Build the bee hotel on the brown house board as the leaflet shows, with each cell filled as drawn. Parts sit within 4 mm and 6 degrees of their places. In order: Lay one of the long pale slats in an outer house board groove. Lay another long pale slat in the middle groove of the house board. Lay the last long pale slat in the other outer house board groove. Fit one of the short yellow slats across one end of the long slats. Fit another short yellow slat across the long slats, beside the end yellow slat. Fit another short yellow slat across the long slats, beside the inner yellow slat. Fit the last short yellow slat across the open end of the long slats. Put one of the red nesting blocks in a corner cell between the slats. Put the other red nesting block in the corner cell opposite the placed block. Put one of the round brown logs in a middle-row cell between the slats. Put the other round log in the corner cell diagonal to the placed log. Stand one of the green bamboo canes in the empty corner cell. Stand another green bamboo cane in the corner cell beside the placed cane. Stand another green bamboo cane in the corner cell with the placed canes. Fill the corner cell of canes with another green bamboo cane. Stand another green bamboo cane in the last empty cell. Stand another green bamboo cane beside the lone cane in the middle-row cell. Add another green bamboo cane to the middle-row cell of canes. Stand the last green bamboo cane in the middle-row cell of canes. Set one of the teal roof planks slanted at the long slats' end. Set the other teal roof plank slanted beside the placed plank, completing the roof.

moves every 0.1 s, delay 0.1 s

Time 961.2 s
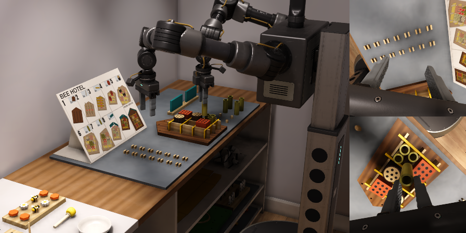C521 R532693784500600500541500409023e557597834 L475684729500600500448500585067e496596675

hold
hold
R501508500
R503515500
R503520501
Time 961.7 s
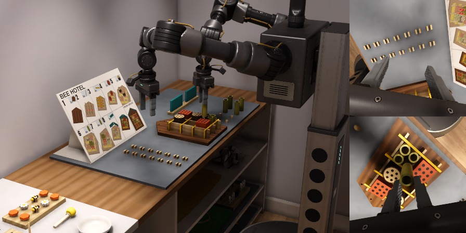C521 R533695785500600500541500409023e557598834 L475684729500600500448500585067e496596675

R503519501
R501518501
R501517500
R500519500
R500520500
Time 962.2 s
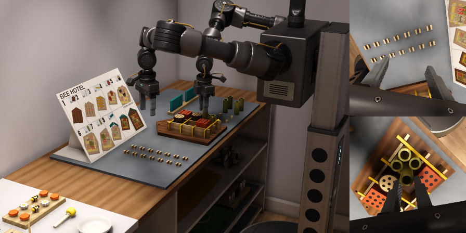C521 R534705785500600500541500409023e555605834 L475684729500600500448500585067e496596675

R499515500
R499508500
R500503500
hold
hold
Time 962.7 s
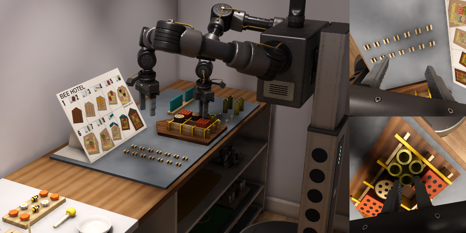C521 R533710785500600500541500409023e554610833 L475684729500600500448500585067e496596675

hold
R500500500500500500519
hold
hold
hold
hold
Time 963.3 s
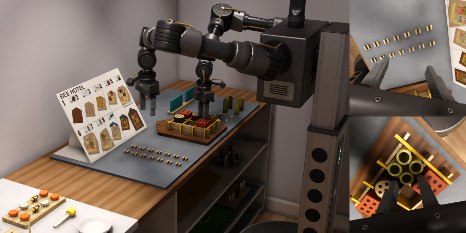C521 R533710785500600500541500409042e554610833 L475684729500600500448500585067e496596675

hold
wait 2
R501489502e502489500
R503479506500498500500e505480506
R509477520500493500500e510476521
R517485536500488500500
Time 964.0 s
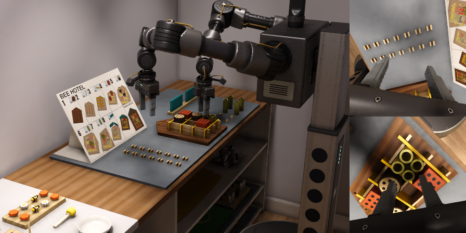C521 R534705786500600500543500410042e555606834 L475684729500600500448500585067e496596675

R522494548500485500500
R523501551500483500500
R524504551500482499500
R524504550500482499500e524495544
R524504551500483500500e527495543
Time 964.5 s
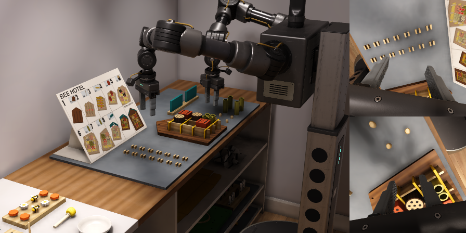C521 R545703810500600500566500425042e564601855 L475684729500600500448500585067e496596675

R524503552500483500500
R524503552500483500500
R524504551500483500500
R524504551501483500500e538500539
R523504549501483500500e539504536
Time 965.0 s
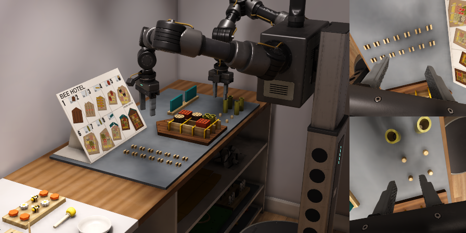C521 R557705835500600500585500447042e580600877 L475684729500600500448500585067e496596675

R520503542501485500500e538510534
R516502532500489500500e531511526
R509501518500494499500
R503500507
hold
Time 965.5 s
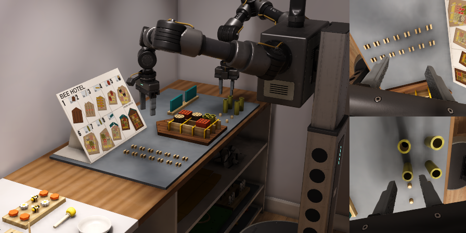C521 R565707851500600500593500464042e596603891 L475684729500600500448500585067e496596675

hold
hold
R500510500
R499521499
R499527499
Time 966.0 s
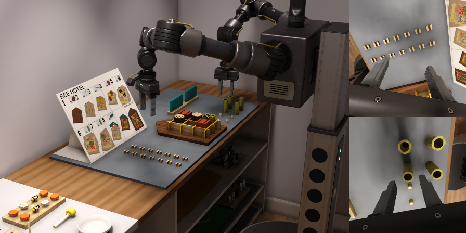C521 R565709851500600500593500464042e595604891 L475684729500600500448500585067e496596675

R499524500e497523503
R501515500e500517503
hold
hold
R500500500
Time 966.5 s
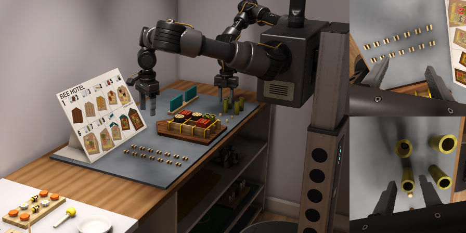C521 R564717851500600500593500464042e594613892 L475684729500600500448500585067e496596675

hold
R500500500500500500476
hold
hold
R500500500
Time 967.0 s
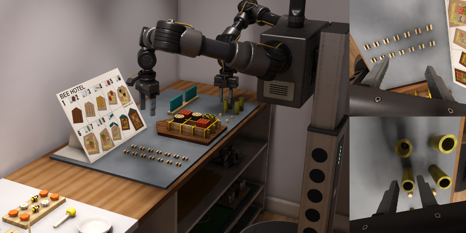C521 R564717851500600500593500464024e594613892 L475684729500600500448500585067e496596675

hold
hold
R500500500500500500493
R500500500500500500504
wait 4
R500487500
R498475497500499501500
R489468484500496500500
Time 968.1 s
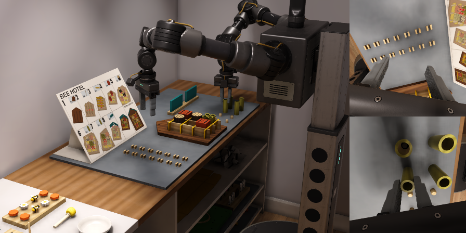C521 R564714851500600500593500464023e595610892 L475684729500600500448500585067e496596675

R480470469500493500500
R472476458500491500500e464480466
R467483453500491500500e460484460
R467488451500490500500
R467488451500490500500
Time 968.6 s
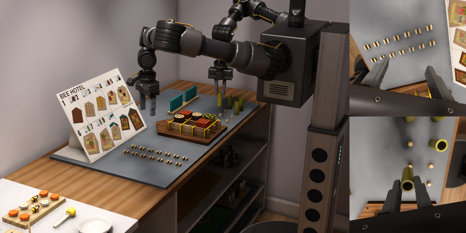C521 R552702834500600500597500476023e578601876 L475684729500600500448500585067e496596675

R467487451500490500500
R467487451500490500500
R467488451500490501500e474492453
R466488451500490501500e477491451
R467488451500489500500e479493449
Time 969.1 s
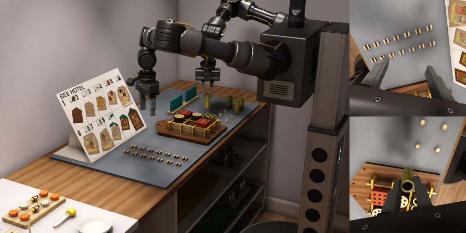C521 R538696812500600501600500492023e566598858 L475684729500600500448500585067e496596675

R467488452500489500500e482495449
R467488451499490501500e485495447
R468491453500491501500e488498448
R474505460500492501500
R480519470500493500500
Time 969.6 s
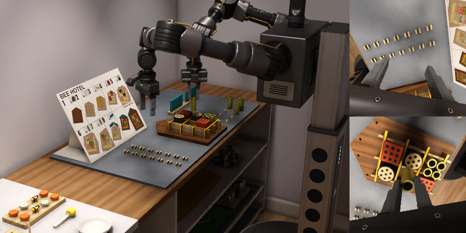C521 R521691788500600500600500509023e557596831 L475684729500600500448500585067e496596675

R489529484
R495528495
R500519500
hold
hold
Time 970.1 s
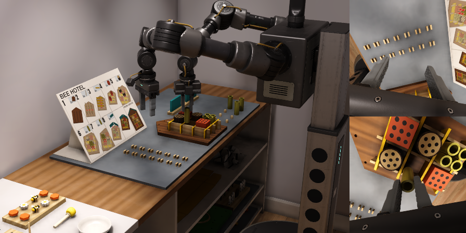C521 R515702780500600500599500515023e553605821 L475684729500600500448500585067e496596675

hold
hold
R501501502
R503502502
R503505501
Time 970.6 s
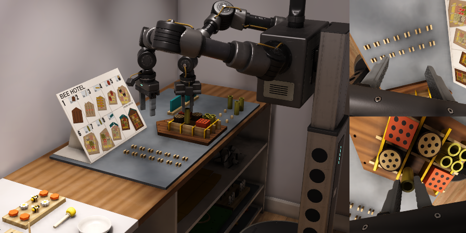C521 R515702780500600500599500515023e553605821 L475684729500600500448500585067e496596675

R502507500
R500514500
R498519500
R498521500
R499518500
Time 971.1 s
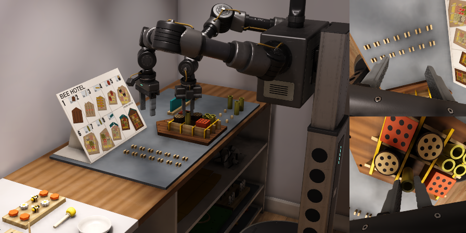C521 R516707780500600500599500515023e552609821 L475684729500600500448500585067e496596675

R499512499e498515500
R500507499e499511504
R500503500
hold
hold
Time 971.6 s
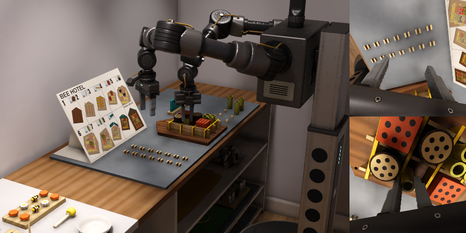C521 R516713780500600500599500515023e551615821 L475684729500600500448500585067e496596675

hold
R500500500500500500519
hold
R500499500
hold
hold
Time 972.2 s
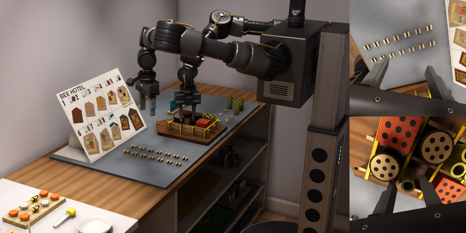C521 R515713780500600500599500515042e551615821 L475684729500600500448500585067e496596675

hold
R501487501
R503475504500501500500
R515472515500506500500
R528480529500511500500
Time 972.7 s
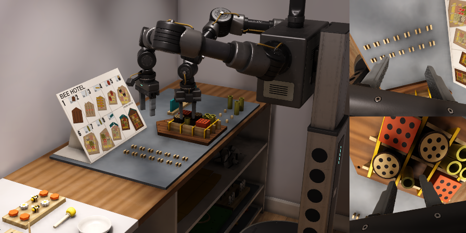C521 R516708780500600500599500515042e552612822 L475684729500600500448500585067e496596675

R537490539500515500500
R541498544500517500500
R543502544499518500500e518499555
R543503543500518500500
R542503543500518499500
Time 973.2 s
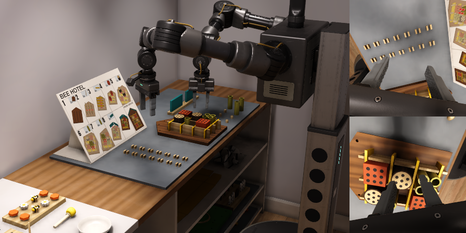C521 R533703798499600500600501490042e559608847 L475684729500600500448500585067e496596675

R543503544500518499500
R543503545500518499500
R543503545500518499500e532499545
R543503544500518499500
R542502543500517500500
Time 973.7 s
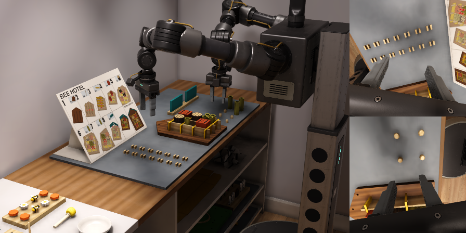C521 R554705820500600500592500460042e572609871 L475684729500600500448500585067e496596675

R543503544500517500500
R541503543500517500500
R536503537500515499500
R527501528500512499500
R516501516
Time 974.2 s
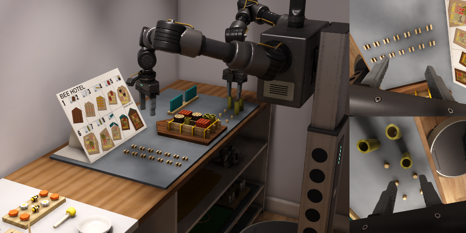C521 R574706840499600500577500436042e594611891 L475684729500600500448500585067e496596675

hold
R500500500501500500500
hold
hold
hold
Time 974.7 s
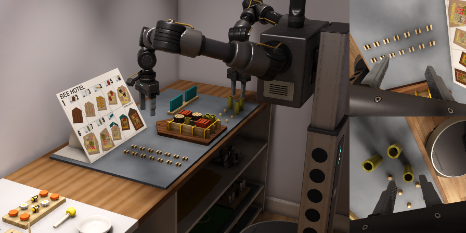C521 R578706844500600500573500431042e599611894 L475684729500600500448500585067e496596675

R501510500e497506499
R501521500e495515499
R500527500
R500524500
R500515500
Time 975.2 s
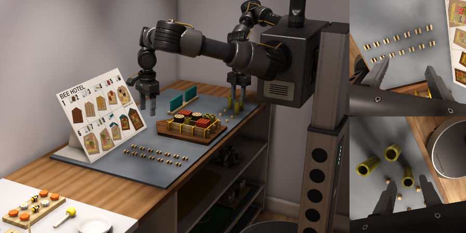C521 R578713844500600500573500431042e597616894 L475684729500600500448500585067e496596675

R501506500
hold
hold
hold
R500500500500500500476
hold
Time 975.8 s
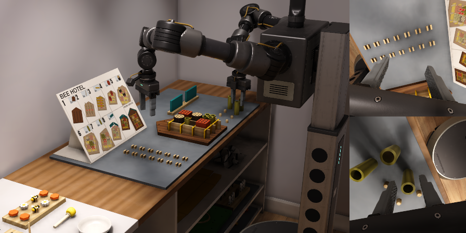C521 R578717844500600500573500431042e597620894 L475684729500600500448500585067e496596675

R500499500
hold
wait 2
R500500500500501500494
hold
R500500500500500500500
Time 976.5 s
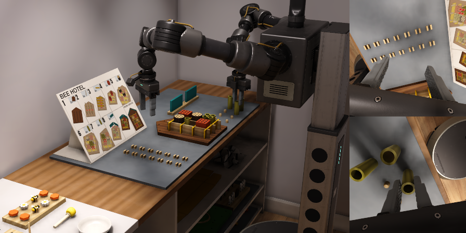C521 R578717844500600500573500431023e597619894 L475684729500600500448500585067e496596675

hold
hold
R500487500
R497474497
R486467486500502500500
R474470473500504500500
